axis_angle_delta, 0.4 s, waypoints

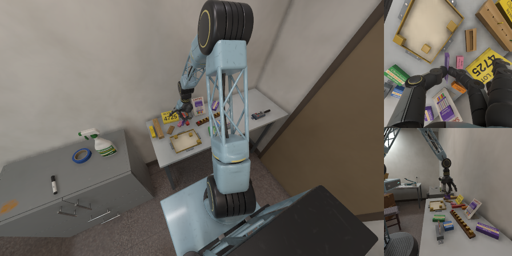R 669 -97 145, 7 6 -100, 83 54 9, 0, tips 0 -12 175, 30 107 171, 0 8 178, -30 109 167. Camera 9 169 888, 57 -29 -77, -45 -89 0

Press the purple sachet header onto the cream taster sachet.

position: -3.9 -8.8 1.6; rotation: -0.03 0.02 -1.00 9.2; gripper: 0.0; thumb: 0.0 1.1 -0.5; index: 0.0 -0.7 0.3; middle: 0.0 -1.7 -0.8; ring: 0.0 -0.7 0.4
